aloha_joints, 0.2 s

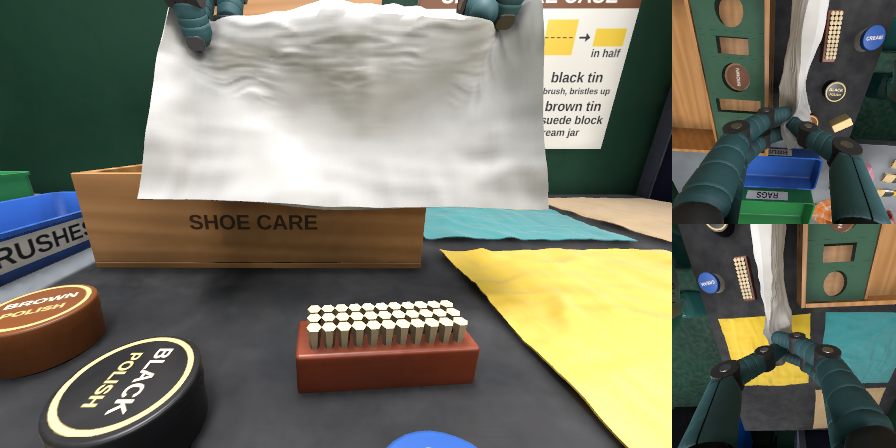R joints 150 68 -86 120 123 -88 82, 386 -103 198, -1 0 -100, 100 0 -1, 0, tips 0 -5 141, 12 -5 144, -12 6 144. L joints 134 63 -67 120 -64 97 -89, 390 87 187, 0 0 -100, -100 -1 0, 0, tips 0 10 143, 12 0 145, -12 -2 142. Torso joints 323. Base. Head 0 17. Camera 181 0 120, 96 0 -29, 0 -100 0
[2.339, 1.095, -1.176, 2.092, -1.119, 1.696, -1.555, 0.00, 0.000, 0.010, 0.143, 0.012, 0.000, 0.145, -0.012, -0.002, 0.142, 2.616, 1.190, -1.500, 2.102, 2.145, -1.544, 1.439, 0.00, 0.000, -0.005, 0.141, 0.012, -0.005, 0.144, -0.012, 0.006, 0.144, 0.323, 0.000, 0.000, 0.000, 0.000, 0.299]

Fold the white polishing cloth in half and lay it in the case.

[2.339, 1.096, -1.175, 2.092, -1.119, 1.697, -1.556, 0.00, 0.000, -0.013, 0.129, 0.012, 0.024, 0.131, -0.012, 0.010, 0.135, 2.615, 1.190, -1.500, 2.102, 2.145, -1.545, 1.438, 0.00, 0.000, 0.016, 0.128, 0.012, -0.023, 0.132, -0.012, -0.013, 0.134, 0.323, 0.000, 0.000, 0.000, 0.002, 0.297]
